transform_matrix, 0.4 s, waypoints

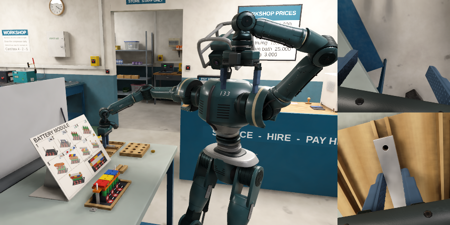R 330 -671 30, 0 0 -100, 82 58 0, 26. L 330 255 494, 0 0 -100, 0 100 0, 110. Base. Camera 1078 711 610, -67 -71 -23, -73 68 1
right matrix: -0.579 0.815 0.000 0.330 0.815 0.579 -0.004 -0.671 -0.003 -0.003 -1.000 0.030; gripper: 0.026
left matrix: -1.000 0.000 0.000 0.330 0.000 1.000 0.000 0.255 0.000 0.000 -1.000 0.494; gripper: 0.110
base: 0.000 0.000 0.000

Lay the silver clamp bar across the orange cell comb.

right matrix: -0.579 0.815 0.000 0.321 0.815 0.579 -0.005 -0.660 -0.004 -0.003 -1.000 0.049; gripper: 0.000
